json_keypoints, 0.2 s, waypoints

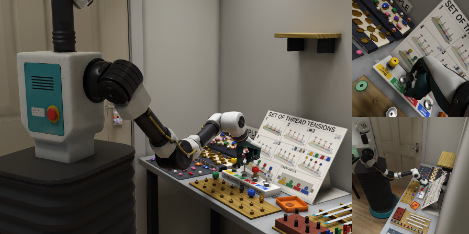R 623 -320 72, 0 0 -100, 97 -26 0, 14, tips 17 25 106, 17 66 108, 7 44 70, -10 40 62, -21 40 56. Base. Camera -954 -917 617, 85 49 -20, 50 -87 -1
{"arm": {"points": [622.6, -320.1, 192.4, 606.2, -315.3, 72.4, 639.4, -324.2, 72.4], "thumb": [17.0, 25.2, 106.4], "index": [17.4, 65.6, 107.5], "middle": [6.6, 43.7, 70.3], "ring": [-9.9, 40.4, 62.1], "little": [-21.4, 40.1, 56.2]}, "base": [0.0, 0.0, 0.000]}

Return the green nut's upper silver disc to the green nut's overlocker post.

{"arm": {"points": [622.8, -320.4, 191.1, 607.2, -315.8, 71.0, 639.1, -324.3, 71.1], "thumb": [16.9, 25.3, 105.7], "index": [17.4, 64.4, 107.1], "middle": [6.6, 43.7, 70.2], "ring": [-9.9, 40.4, 62.6], "little": [-20.9, 39.6, 56.7]}, "base": [0.1, 0.0, 0.000]}
